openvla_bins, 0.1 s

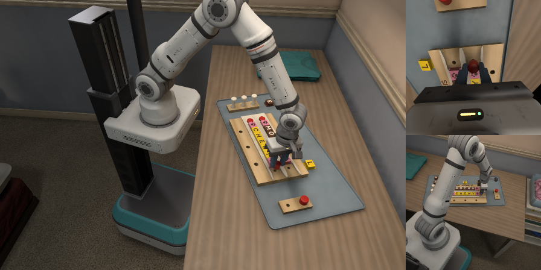R 269 101 959, -1 70 71, -97 15 -17, 26. Base. Camera 826, 1 -70 -71

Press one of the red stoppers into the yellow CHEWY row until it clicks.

128 128 128 128 128 128 34 128 128 128
